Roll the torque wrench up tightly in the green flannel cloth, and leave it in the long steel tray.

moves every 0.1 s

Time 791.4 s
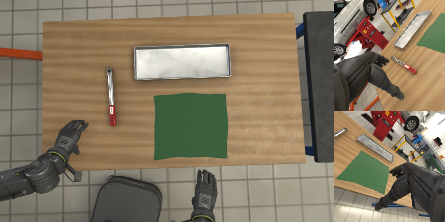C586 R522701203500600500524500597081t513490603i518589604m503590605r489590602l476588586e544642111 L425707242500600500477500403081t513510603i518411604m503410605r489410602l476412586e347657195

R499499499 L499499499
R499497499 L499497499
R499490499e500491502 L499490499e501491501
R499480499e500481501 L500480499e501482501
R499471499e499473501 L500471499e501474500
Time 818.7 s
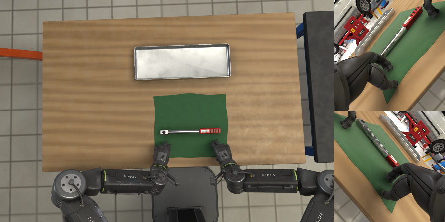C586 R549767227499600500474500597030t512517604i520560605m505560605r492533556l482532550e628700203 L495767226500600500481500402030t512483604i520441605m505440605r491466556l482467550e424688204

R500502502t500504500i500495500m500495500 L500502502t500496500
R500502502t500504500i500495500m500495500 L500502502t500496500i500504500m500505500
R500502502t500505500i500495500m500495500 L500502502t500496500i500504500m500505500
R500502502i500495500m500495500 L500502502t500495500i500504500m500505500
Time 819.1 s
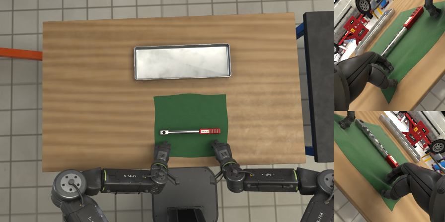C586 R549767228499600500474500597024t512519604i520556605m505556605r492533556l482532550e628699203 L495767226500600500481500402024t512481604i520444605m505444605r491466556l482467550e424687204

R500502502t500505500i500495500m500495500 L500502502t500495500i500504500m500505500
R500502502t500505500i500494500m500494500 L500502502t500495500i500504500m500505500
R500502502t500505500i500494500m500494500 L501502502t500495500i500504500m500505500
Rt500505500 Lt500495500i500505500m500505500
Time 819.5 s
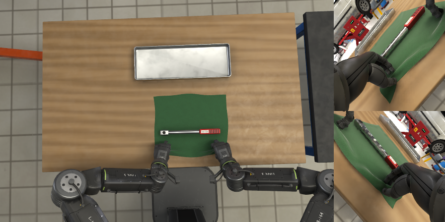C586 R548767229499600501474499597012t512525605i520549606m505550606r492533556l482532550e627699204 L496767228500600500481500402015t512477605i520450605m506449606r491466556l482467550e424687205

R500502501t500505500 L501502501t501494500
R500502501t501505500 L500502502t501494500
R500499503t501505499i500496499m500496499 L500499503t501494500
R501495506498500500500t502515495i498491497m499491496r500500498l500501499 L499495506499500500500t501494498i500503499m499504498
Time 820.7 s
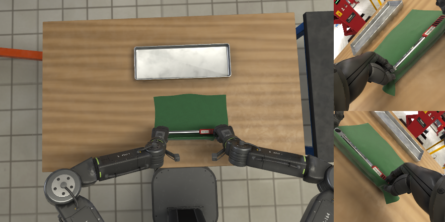C586 R549756244496597475481524595000t513532604i520544606m505543605r492533551l483533545e625688210 L494757243505597475488476404000t514467604i520455605m505457604r492467551l482467546e426673209

R500503531479509503500t500501500i500498499r500501501l500501501 L498503531480490496500t499496499i499503499r500500498l500500498
R499508529480509502500t500501500l500500502 L498508528480491496500t499497499m500501499r500499499l500499499
R499513524481508502500r499500502 L499513524482492497500t499498499m500501500
R499514520484507502500i499498500r500500502l500499502 L499514520484494497500l500499501
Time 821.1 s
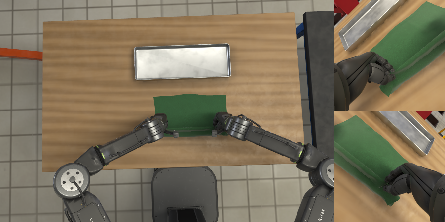C586 R548758253490588453489546588000t513531605i521544605m506544605r492534552l482534547e618688215 L494758252513588454496454411000t513468604i520456605m505456604r492466550l482466545e432673213

R500513515487505501500t500501500r500500502 L500513514487495498500t500498500i500502500m500501500r500499501l500500501e518514509
R500510509491504501500 L500510509491497498500t500497500e516511508
R500506504l500500501 L500505504495498499500t500496499e510506505
R500502501i500498499r500500501 L500502501t500497499
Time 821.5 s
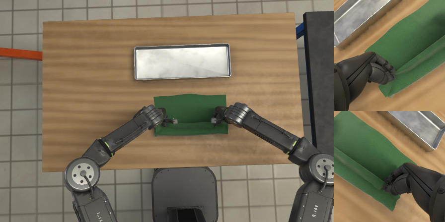C586 R548762257486581443493557582000t513531605i520543606m506544605r492534554l482533548e613690218 L494762256517581444499443418000t513468604i520456605m505456605r492465551l482466546e437677215

Lt500498499r500500501l500500501
Lt500499500
Lm500501500r500501502l501501502
hold
Li500501500r500500502
Ll500500501
R501500499 L500500499t499499500r500500501l500500501
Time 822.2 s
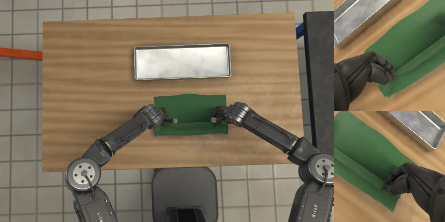C586 R548762258486581443493557582000t513531605i520543605m506544605r492534554l482533549e613690218 L494762256517581444499443418000t513469605i520456606m505457605r492466554l482467548e437677215

Rl500500501
Ll500500501
Lr500500501
hold
R501499499
hold
R500498500t500500499i500500501m500501501 L500498500t500501500i500499500m500499500
R500495501t500491501i501510502m500511502r500500501 L500495501t500509500i501489501m501489501
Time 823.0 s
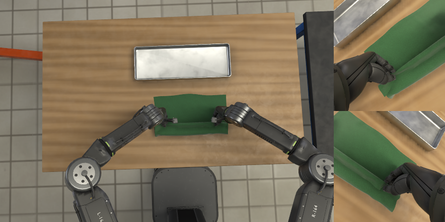C586 R548762258486581443493557582000t513531605i521543606m506544605r492534554l482533550e613691218 L494762256517581444499443418000t513469605i520456606m505456605r492466555l482467549e437678215

R500492503t500481500i502521501m500522501 L500493503t500519500i501481501m500482501r500500501l500500501
R500491503t500478500i500523500m499524499 L500491503t500521500i500479500m500479500
R500492502501500500500i499515499 L500491502501499500500m500483499
R499493499503500500500i498510498m500508499 L500493499503499500500t500508499i499489498m500489499
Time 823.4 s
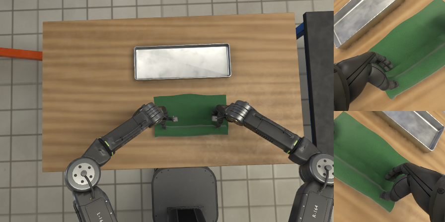C586 R548760259486581443493557582040t513512605i522564607m505566606r492534555l482533550e613689218 L494760257518581444499443418038t513487605i521437606m505437606r492466555l482467550e437677216

R497494496507501501500m500503500 L499494496507499499500i499494499
R495494493512502502500 L498494493512498499500
R494493491516503503500e514495493 L498493490517497498500m500499500
R493492489519504503500 L498491488519496498500
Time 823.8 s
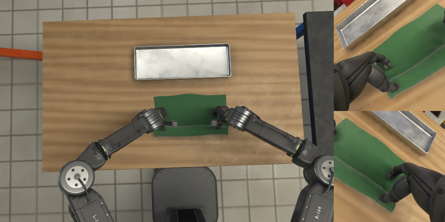C586 R547758258484587453494547588051t513507605i520571605m505571605r492534555l482533550e617688216 L494758257519587454501453412050t513492604i520429605m505429605r492466556l482467550e433674213

R493492487520503504500 L498492485520497498500
R494494485521503504500 L499494484521498498500
R496497484521502503500 L500497482521499499500
R498500482520501502500 L501500481521499499500
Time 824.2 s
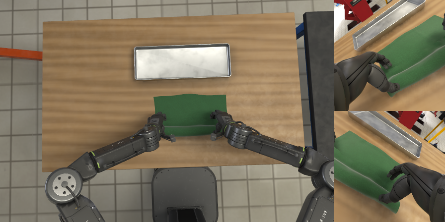C586 R545757255479595475496524597051t513507605i520571605m505571605r492534555l482533550e622689212 L493757253522595476503475403051t513492604i520429605m505429605r492466556l482467550e425673208

R499504482519500502500 L501503482519499499500e486517487
R500508484516500501500 L501508485517500500500
R500511488513500501500 L501511489513500500500
R500514493509500501500 L501514493509500500500
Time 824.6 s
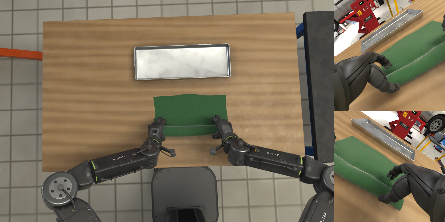C586 R545759250478597494496505600051t513507605i520571605m505571605r492534555l482533550e626694208 L493759248522597496504495400051t513492604i520429605m505429605r492466556l482467550e422679204

R500515496e498509497 L500514496505500500500
R500513498503500500500 L500513498503500500500
R500508498 L500509499
R500504499
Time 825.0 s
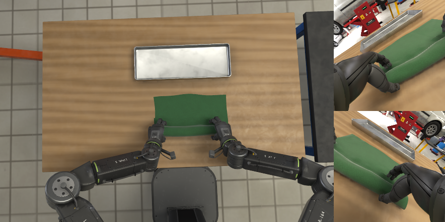C586 R545763250477597499496500600051t513507605i520571605m505571605r492534555l482533550e625696207 L493763248522597500504500400051t513492604i520429605m505429605r492466556l482467550e422683204

hold
hold
hold
R500501499t500505500i500494500m500495500 L500501499t500494500i500505500m500505500
R500503499t500510500i500489500m500489500 L500503499t500488500i500511500m500510500
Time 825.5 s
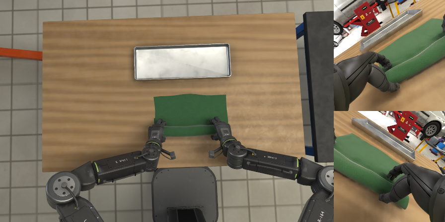C586 R545764250477597499496500600046t513509605i520568605m505568605r492534555l482533550e625697207 L493764248522597501504500400045t513490604i520432605m505431605r492466556l482467550e422684204

R500505499t500512500i500488500m500488500 L500504499t500488500i500512500m500512500
R500505499t500511500i500488500m500488500 L500504499t500489500i500512500m500512500
Rt500511500i500493501m500495500 L500503499t500491500i500505500m500510500
Rt500504500i500496500m500495500 Lt500498500i500505500m500505500
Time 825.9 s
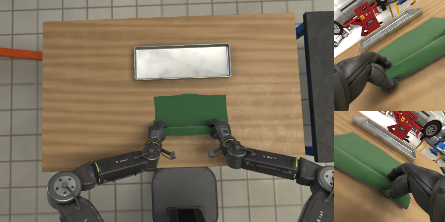C586 R545765250477597499496500600024t513520605i520556606m505556606r492534555l482533550e625697207 L493765248522597501504500400026t513481605i520442606m506442606r492466556l482467550e422684204

Rt500502499i500499499m500499499 Lt500496499m500504499
Rt501514496i499492498m500492498r500500499l501500499 Lt501483495i499511497m499510496r500500498l500500498
Rt502524492i498487496m500488495r500500497l501500498 Lt502471490i498516495m499515494
Rt503533487i497482494m499483493 Lt503467488i497518494m499517493r500500497l501500498
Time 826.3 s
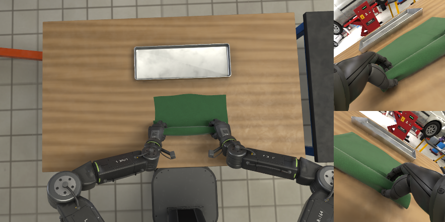C586 R545765250477597499496500600023t513521605i520556606m506555605r492534553l482533548e625698207 L493765248522597500504500400025t513481604i521444606m505443606r492466554l482467548e422684204

Rl500500498 Ll501499498
Rm499484493r500500498l500500498 L500501498501500500500t503467487m499517492r500500498
Rt503531487r500500498 Li498518494m499518492r500500498l500500498
Rt503530489i499484495m500486494r500500498l500500498 Lt502469488i498517494m499517493r500500498l500500498
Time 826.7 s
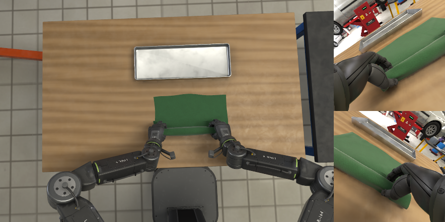C586 R545765250477597499496500600022t512519605i519555605m506554605r492534551l482533546e625697207 L493765248523597501503500400024t514481605i520444606m505444606r492466551l482466546e422685203

Rt502526491i499487496m499488495r500500498 Lt502470490i498516495m500516494r500500498
Rt502522494i499489497m499490497r500500498l500501498 L500501499500500500500t502472491m500515494r500500498l500500498
R500499502491500500500t502522494m499491497r500500498 L500501500491500500500t501472491i499515495r500500498
R500498504480500499500l500501498 L500500503480500500500t501473492i499514496m500514495l500499498e513476516
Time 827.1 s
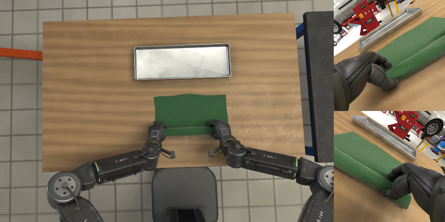C586 R545765250478597498496502600023t512519605i520554606m506553605r492534549l482534544e625697207 L493765248523597499503498400024t514482605i520445606m505445606r492466549l482466544e422684204

R501497507467500499500t502521495r499501499 L499499506467500500500t501474492i499513496m500513495r499499498e519470521
R501496508458500498500t502521495i499491498m499492497l500501499 L498498508458499499500t501475492e525474523
R500495509453501498500r500501499 L499496510453499499500t500475493m499511496e532489524
R499494509451500499500t501521495r500501499 L500495510452499498500t500476494i498511497r500499499
